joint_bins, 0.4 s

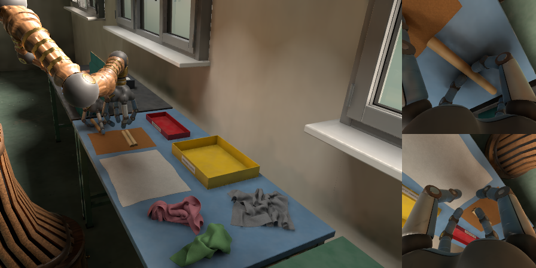R joints 71 60 -109 129 55 -95 -28, 469 -242 219, 0 0 -100, 0 100 0, 54, tips 0 -37 179, 36 0 179, 0 36 179, -36 0 179. L joints 80 45 -123 105 37 -79 46, 472 267 0, 0 0 -100, -100 -2 0, 25, tips 0 22 163, 146 0 157, 0 -22 163, -146 0 158. Torso joints 546. Base. Camera 49 -1652 808, 48 78 -40, 87 -50 6

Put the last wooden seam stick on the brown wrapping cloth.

128 128 128 128 128 128 128 70 128 128 128 128 128 128 128 128 128 128 128 128 128 128 128 128 128 128 128 17 128 124 128 128 128 128 128 133 128 128 128 128 128 128 128 128
